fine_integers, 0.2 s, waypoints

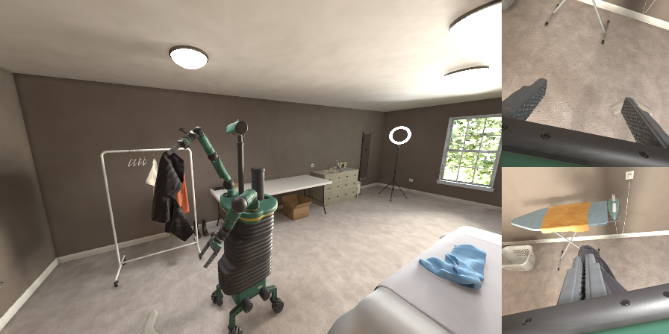R 564 -31 830, 82 9 -56, 12 -99 0, 4. L 449 216 117, 71 0 -70, 0 -100 0, 109. Base. Camera 703 1239 916, -52 -83 -17, -85 53 -2
56449,-3122,82956,-27263,-1620,-14477,440,44877,21635,11743,28979,2,12121,10851,0,0,0

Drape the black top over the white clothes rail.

57088,-2995,82726,-27283,-1593,-14458,402,45222,21706,11527,28988,-5,12066,10851,2785,-122,-367
